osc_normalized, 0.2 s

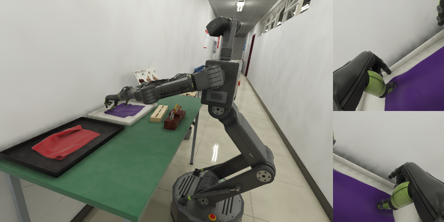R 768 -4 818, 38 27 -89, 90 11 42, 45, tips 15 6 127, 14 90 127, 7 42 71, -10 40 63, -22 40 57. L 742 172 816, 40 10 -91, -91 -11 -40, 10, tips 15 -29 124, 16 -65 125, 6 -43 70, -10 -42 61, -22 -40 56. Base. Camera -123 1083 1235, 39 -86 -33, -90 -43 6

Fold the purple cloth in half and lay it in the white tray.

[0.024, 0.004, 0.064, 0.000, 0.000, 0.000, -0.54, 0.005, -0.039, -0.011, 0.007, 0.025, -0.008, -0.006, 0.008, 0.023, -0.001, 0.002, 0.010, 0.000, -0.004, 0.010, 0.020, 0.002, 0.059, 0.000, 0.000, 0.000, 0.58, 0.000, 0.000, 0.000, 0.000, 0.000, 0.000, 0.000, 0.000, 0.000, 0.000, 0.000, 0.000, 0.000, 0.000, 0.000, 0.000, 0.000, 0.000]
